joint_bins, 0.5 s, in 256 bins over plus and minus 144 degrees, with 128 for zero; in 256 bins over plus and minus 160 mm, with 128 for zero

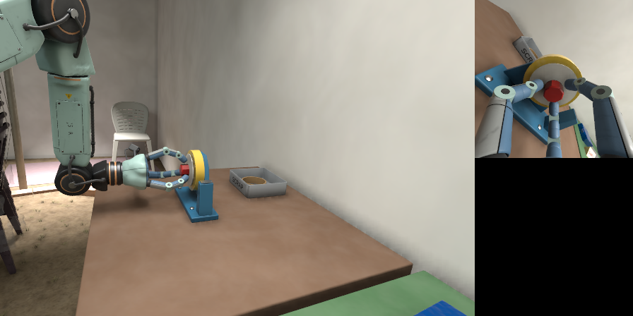R joints -47 43 124 50 -92 51, 466 273 96, 100 -7 0, -6 -86 50, 40, tips 0 -28 147, 25 14 147, -24 14 146. Torso joints 183. Base. Camera 257 -418 327, 47 85 -25, 88 -46 8

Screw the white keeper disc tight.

128 128 128 128 128 74 74 128 127 128 128 128 128 128 128 128 128 128 128 128
